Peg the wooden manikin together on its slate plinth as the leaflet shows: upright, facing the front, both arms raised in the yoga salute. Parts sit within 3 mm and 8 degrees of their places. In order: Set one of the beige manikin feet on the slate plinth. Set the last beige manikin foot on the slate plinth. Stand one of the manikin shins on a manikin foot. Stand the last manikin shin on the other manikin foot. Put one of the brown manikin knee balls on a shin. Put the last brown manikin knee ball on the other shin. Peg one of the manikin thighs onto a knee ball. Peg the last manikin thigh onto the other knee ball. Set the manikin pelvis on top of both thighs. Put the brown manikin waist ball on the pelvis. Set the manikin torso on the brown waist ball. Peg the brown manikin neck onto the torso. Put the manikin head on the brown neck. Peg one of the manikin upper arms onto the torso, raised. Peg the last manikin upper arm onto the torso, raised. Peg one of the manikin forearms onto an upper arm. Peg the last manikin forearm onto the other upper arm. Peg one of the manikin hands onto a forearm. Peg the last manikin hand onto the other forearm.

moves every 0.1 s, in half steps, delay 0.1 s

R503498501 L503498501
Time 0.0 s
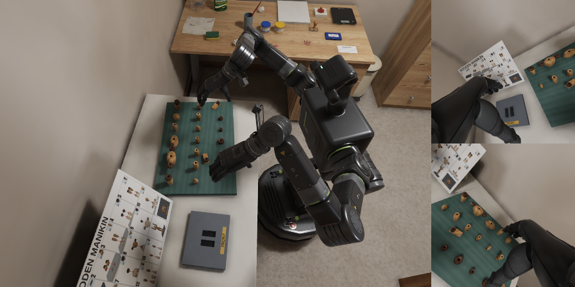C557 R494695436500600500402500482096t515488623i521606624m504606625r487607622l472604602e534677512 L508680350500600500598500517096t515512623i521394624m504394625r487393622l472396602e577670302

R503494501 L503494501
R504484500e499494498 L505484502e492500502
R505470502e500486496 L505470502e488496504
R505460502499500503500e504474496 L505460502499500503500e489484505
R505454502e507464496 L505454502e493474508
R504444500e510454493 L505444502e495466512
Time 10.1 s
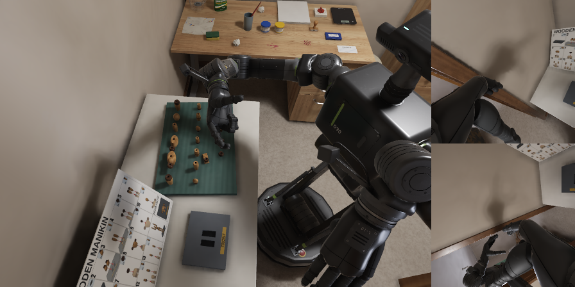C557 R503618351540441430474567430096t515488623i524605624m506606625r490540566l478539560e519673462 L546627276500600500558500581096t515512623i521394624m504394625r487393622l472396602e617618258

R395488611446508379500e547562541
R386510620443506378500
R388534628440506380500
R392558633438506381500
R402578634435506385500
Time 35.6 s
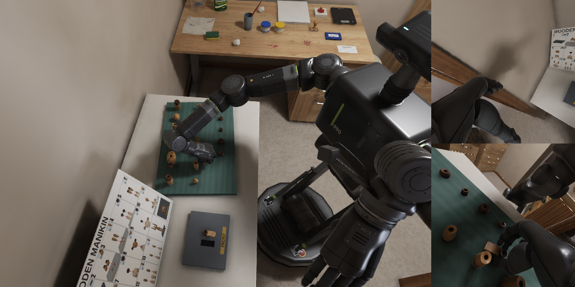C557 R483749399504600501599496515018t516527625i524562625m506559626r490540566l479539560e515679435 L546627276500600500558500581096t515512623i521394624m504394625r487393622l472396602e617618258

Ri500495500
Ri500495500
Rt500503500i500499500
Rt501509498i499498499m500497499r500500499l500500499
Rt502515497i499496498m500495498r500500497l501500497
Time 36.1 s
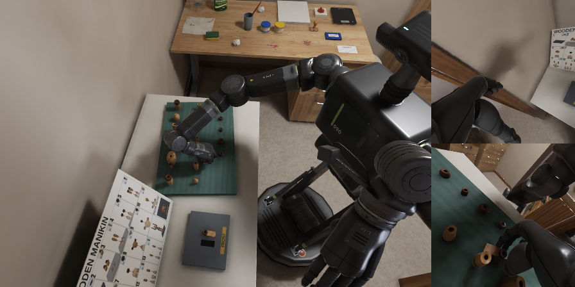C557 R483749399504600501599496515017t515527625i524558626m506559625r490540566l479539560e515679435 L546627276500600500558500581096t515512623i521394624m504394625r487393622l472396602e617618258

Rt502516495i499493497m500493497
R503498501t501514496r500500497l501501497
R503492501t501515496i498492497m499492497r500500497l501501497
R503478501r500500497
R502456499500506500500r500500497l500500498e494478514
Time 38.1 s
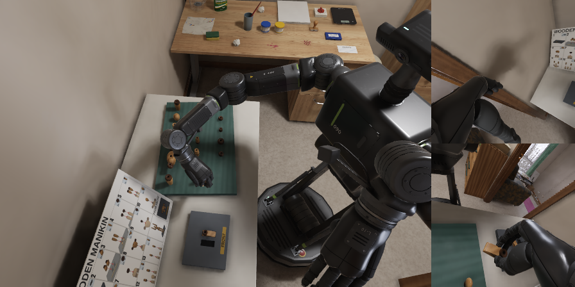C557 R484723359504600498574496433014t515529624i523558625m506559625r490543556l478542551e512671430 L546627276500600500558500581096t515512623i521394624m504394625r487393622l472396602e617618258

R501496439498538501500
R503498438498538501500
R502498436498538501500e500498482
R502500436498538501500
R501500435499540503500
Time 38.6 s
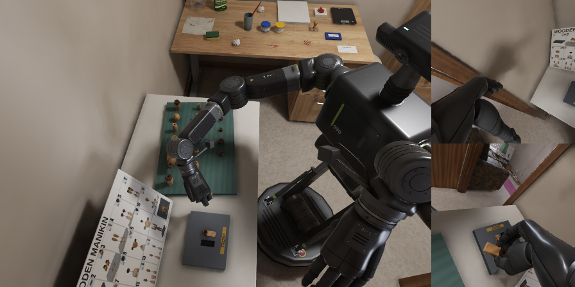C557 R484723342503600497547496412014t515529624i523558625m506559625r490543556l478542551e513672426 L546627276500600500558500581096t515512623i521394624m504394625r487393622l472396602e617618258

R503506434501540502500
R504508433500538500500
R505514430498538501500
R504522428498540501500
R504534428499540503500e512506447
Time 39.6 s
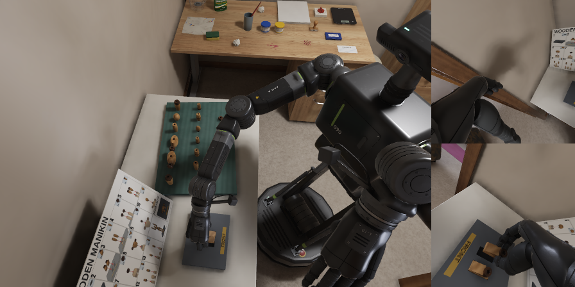C557 R485740309501600496484497401014t515529624i523558625m506559625r490543556l478542551e518676405 L546627276500600500558500581096t515512623i521394624m504394625r487393622l472396602e617618258

R499520503499506503500
R502504504
hold
hold
R502508504501496511500
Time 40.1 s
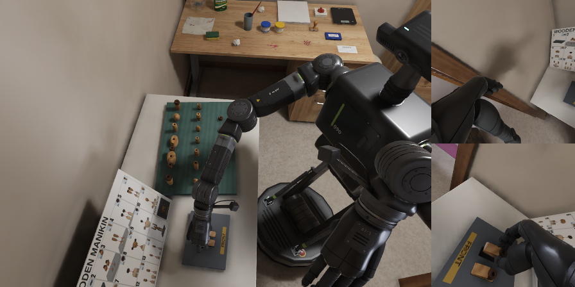C557 R485744308499600496480496402014t515529624i523558625m506559625r490543556l478542551e519679403 L546627276500600500558500581096t515512623i521394624m504394625r487393622l472396602e617618258

R503516505503492519500
R504518504504494521500
R506512504503498519500
R506510504
R505508502500500504500
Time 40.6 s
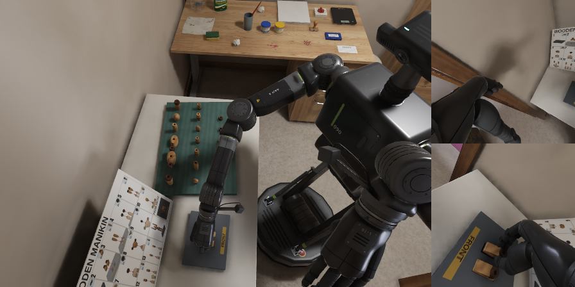C557 R485748309485599498484496401014t515529624i523558625m506559625r490543556l478542551e519679404 L546627276500600500558500581096t515512623i521394624m504394625r487393622l472396602e617618258

R504504503
R504502503499500494500
R497504504498500483500
R495506503496500475500
R497504504496500479500
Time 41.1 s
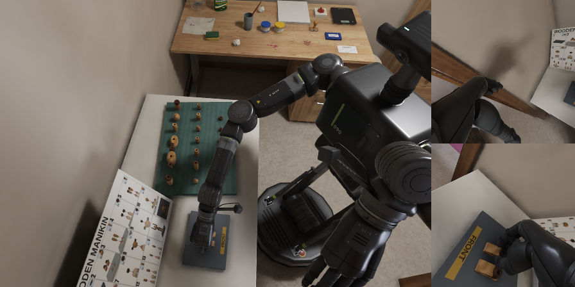C557 R485750309492600497484496401014t515529624i523558625m506559625r490543556l478542551e520680404 L546627276500600500558500581096t515512623i521394624m504394625r487393622l472396602e617618258

hold
hold
hold
R501498502t500507498i500497499m500496498
Rt500499500i500499500m500499500
Ri500501500m500501500
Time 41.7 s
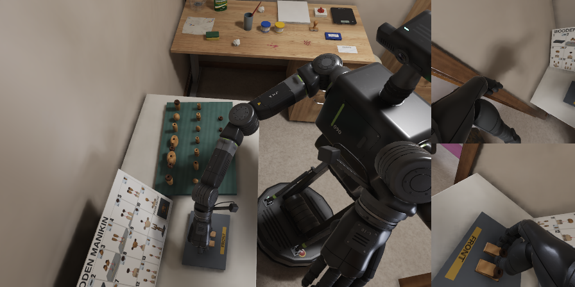C557 R485750309499600496484496401015t515529624i524558625m506559625r490543556l478542551e521682402 L546627276500600500558500581096t515512623i521394624m504394625r487393622l472396602e617618258

Rt500499500i500502500m500502500
Rt500498500i500503500m500503500
hold
Rt500497500i500502500
Rm500501500
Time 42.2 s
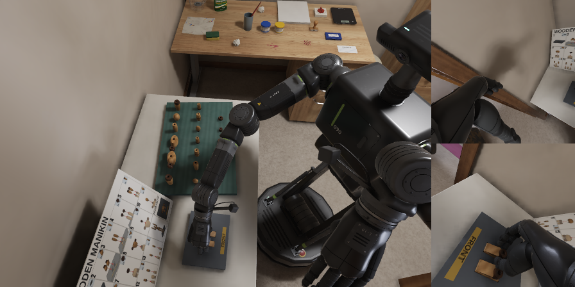C557 R485750309499600496484496401020t514527624i524561625m506562625r490543556l478542551e521682402 L546627276500600500558500581096t515512623i521394624m504394625r487393622l472396602e617618258

hold
R501500502t501498500
hold
R501498502t500498500
R501498502
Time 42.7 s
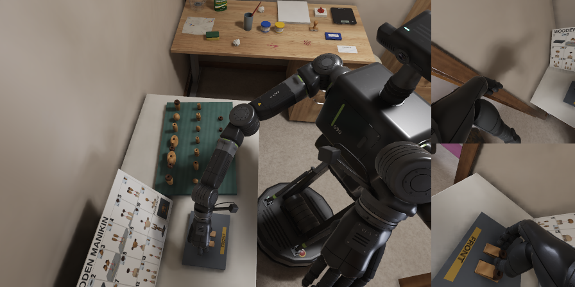C557 R485750308499600496484496401023t514525624i524562625m506563625r490543556l478542551e522682401 L546627276500600500558500581096t515512623i521394624m504394625r487393622l472396602e617618258

hold
R503492501
R507482501
R508472503e487478509
R506470504t500503500i500503500m500502500r500499502l500499501e488478508
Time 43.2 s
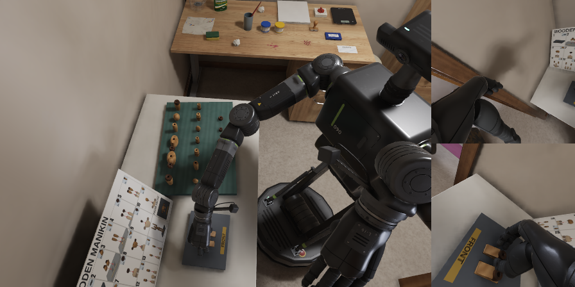C557 R485749308499600496484496401024t514524624i524562625m506563625r490543556l478542551e521681401 L546627276500600500558500581096t515512623i521394624m504394625r487393622l472396602e617618258

R504476503t501504500r500498506l500498505
Rr500498504l500499504
Rt500502500r500498506l501499506
R501496502r500499505
Rl501499504
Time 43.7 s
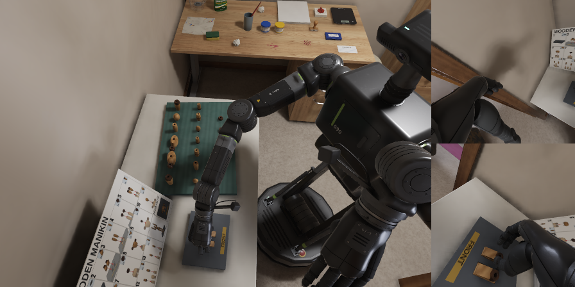C557 R486745308499600496484496401023t515528624i524565625m506565625r490541561l478540556e520678403 L546627276500600500558500581096t515512623i521394624m504394625r487393622l472396602e617618258

Rr500500502
hold
R500486504500502500500t500494500i500506500m500506500
R497466508500506500500t500489500i500512500m500512500
R487446522500514500500t500486500i500515500m500515500
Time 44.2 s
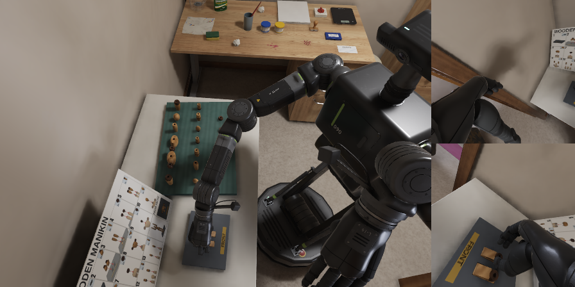C557 R486743308499600496483496402029t515525624i524568625m506568626r490540566l479539560e519678403 L546627276500600500558500581096t515512623i521394624m504394625r487393622l472396602e617618258

R471436544500522500500i500510500
R455440567500528500500
R448458580499532498500e476466568
R449474586499536498500e481472570
R455480585500536500500e487478567
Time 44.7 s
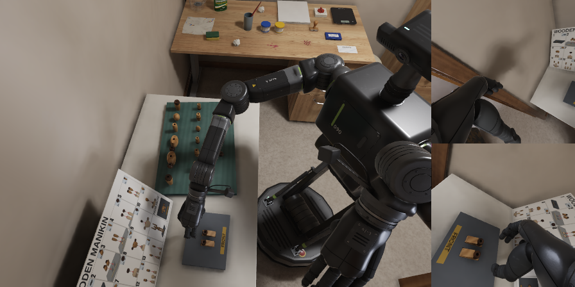C557 R476731322498600496461496408053t515513624i524581625m506581626r490540566l479539560e513669417 L546627276500600500558500581096t515512623i521394624m504394625r487393622l472396602e617618258

R465480582500536500500e492480569
R473482585500536500500e496480572
R482484585500538500500
R488484587500538500500
R495486588500536500500
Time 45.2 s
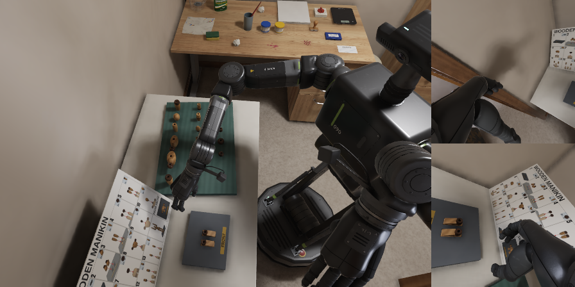C557 R468727343497600497434495425053t515513624i524581625m506581626r490540566l479539560e511664435 L546627276500600500558500581096t515512623i521394624m504394625r487393622l472396602e617618258

R497488589500536500500
R504494592500536500500
R507500595500538500500
R513506601500536500500e522496574
R519510605500534500500
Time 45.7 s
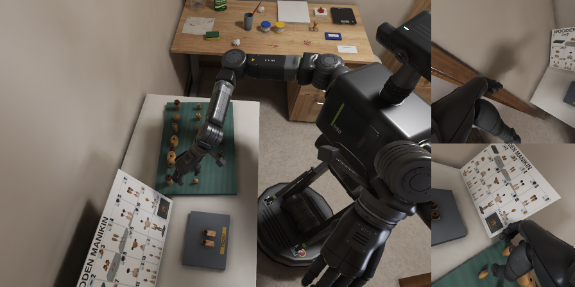C557 R468725366495600498413495451053t515513624i524581625m506581626r490540566l479539560e514664453 L546627276500600500558500581096t515512623i521394624m504394625r487393622l472396602e617618258

R522518601500530500500
R523526589500526500500
R518530567501518497500
R511532539501510497500
R505524518
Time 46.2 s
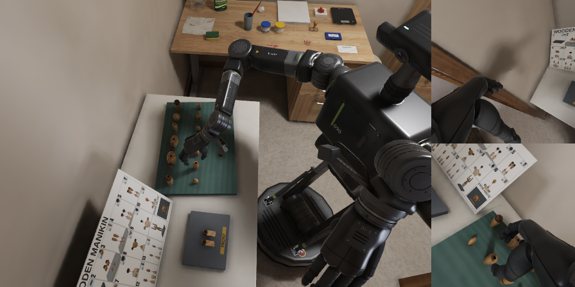C557 R473731388495600498404495471053t515513624i524581625m506581626r490540566l479539560e521665470 L546627276500600500558500581096t515512623i521394624m504394625r487393622l472396602e617618258

hold
hold
hold
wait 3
R501498497
hold
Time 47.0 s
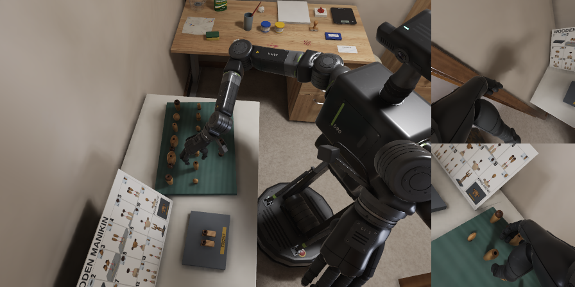C557 R473734390496600499404495472053t515513624i524581625m506581626r490540566l479539560e522666471 L546627276500600500558500581096t515512623i521394624m504394625r487393622l472396602e617618258

hold
hold
R503508501t500507500i500494500m500494500
R503518501501500502500t500513500i500489500m500489500
R502526499t500513500i500488500m500488500
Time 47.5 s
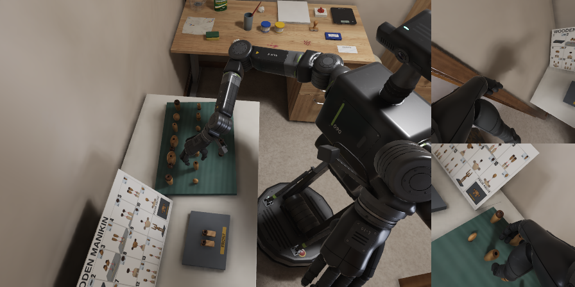C557 R473735389495600499404495472046t515516624i524577626m506578626r490540566l479539560e522666470 L546627276500600500558500581096t515512623i521394624m504394625r487393622l472396602e617618258

R502528499t500510500i500487500m500487500
R502528499498500501500t500509500i500488500m500488500e498510492
R503524501t500508500i500494500m500494500e499508494
R503516501t500503500i500496499m500496499e499502498
R503512501t501504498i499497499m500496498l500500499e498502496
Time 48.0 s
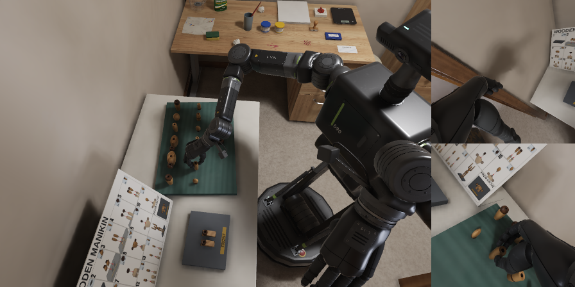C557 R473742389495600498404494472017t515530625i524561626m506563626r490540566l479539560e521669469 L546627276500600500558500581096t515512623i521394624m504394625r487393622l472396602e617618258

Rt501510496i499494498m500493497r500500497l500500498e499502498
Rt502517494i498492497m500491496l501500497
Rr500500497
R503498501r500500497l501501497
Ri499492498r500500497
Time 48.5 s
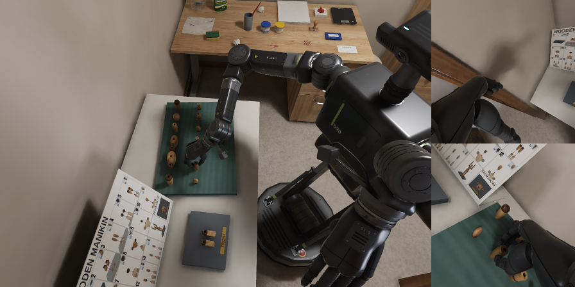C557 R473743389495600498404494472015t516530624i524560625m506561625r490540562l479539557e521669469 L546627276500600500558500581096t515512623i521394624m504394625r487393622l472396602e617618258

Rt501516495r500500497l500500498
Rr500501497l500500498
hold
Rr500501498l500501498
hold
hold
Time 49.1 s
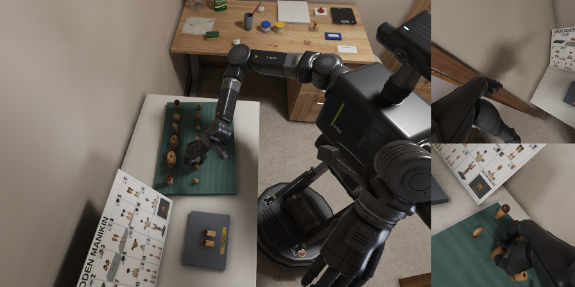C557 R473743389495600498404494472015t516530624i524560625m506561625r490541558l479540552e521669469 L546627276500600500558500581096t515512623i521394624m504394625r487393622l472396602e617618258

R503482501t500516495r499501499l500501499
R502464499
R501442488
R503432474t501516495r500501499l500501499
R502430441
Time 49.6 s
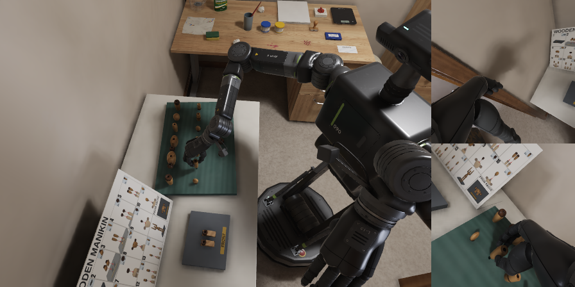C557 R473736388494600498404494472015t515530624i524560625m506561625r490542556l478541551e521667469 L546627276500600500558500581096t515512623i521394624m504394625r487393622l472396602e617618258

R503440413
R505454394500496500500e463488413
R505462390500492500500
R508472391501488502500
R513480388501486502500
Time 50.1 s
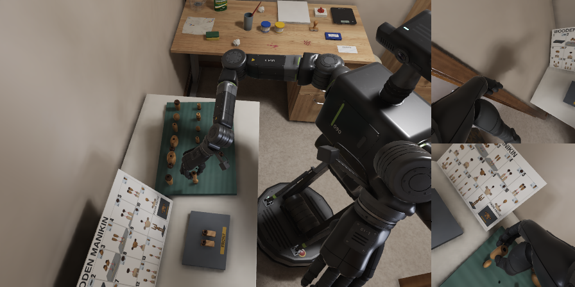C557 R473723364495600498405494468015t515530624i524560625m506561625r490543556l478542551e514664453 L546627276500600500558500581096t515512623i521394624m504394625r487393622l472396602e617618258

R519488390500486500500e486500404
R519494390500486500500e492498403
R521500391498486501500e498502403
R523506390498486501500
R526514391
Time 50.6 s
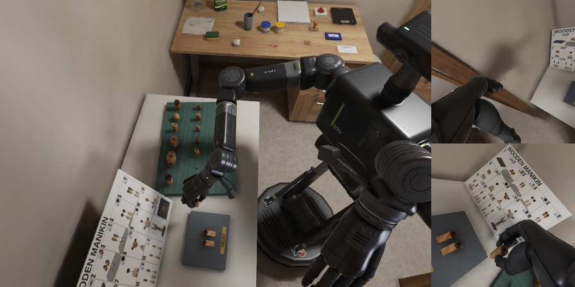C557 R478722335495600498410495457015t515530624i524560625m506561625r490543556l478542551e511664429 L546627276500600500558500581096t515512623i521394624m504394625r487393622l472396602e617618258

R526518395500496500500
R526526404498498501500
R521534422e528518419
R516538452
R507532479
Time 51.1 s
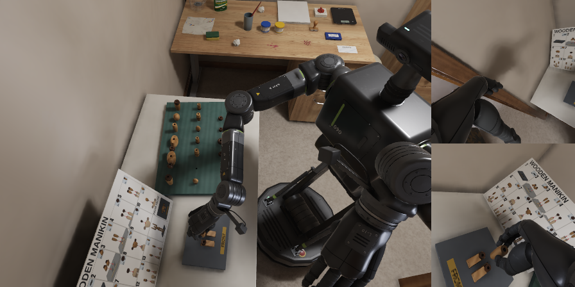C557 R484729311495600498412495453015t515530624i524560625m506561625r490543556l478542551e516669404 L546627276500600500558500582096t515512623i521394624m504394625r487393622l472396602e617618258

R501520497
R499506503
hold
hold
hold
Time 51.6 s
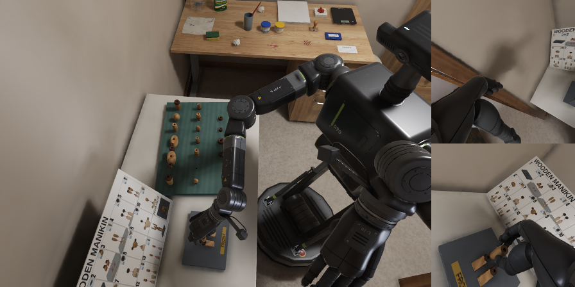C557 R484733309495600497412494454015t515530624i524560625m506561625r490543556l478542551e518671400 L546627276500600500558500581096t515512623i521394624m504394625r487393622l472396602e617618258

R501504502
R499510503497500499500
R500512504496500500500
R500508504
R502510504
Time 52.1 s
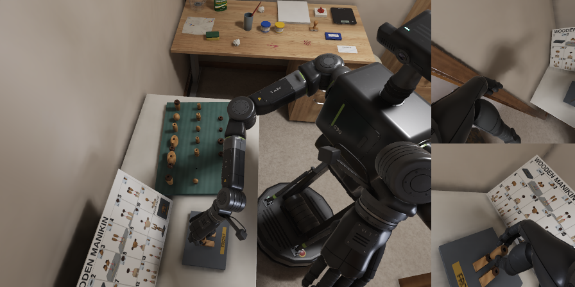C557 R484735309495600495412493454015t515530624i524560625m506561625r490543556l478542551e518672401 L546627276500600500558500581096t515512623i521394624m504394625r487393622l472396602e617618258

R501510502
R501508502
Rt502516495
hold
hold
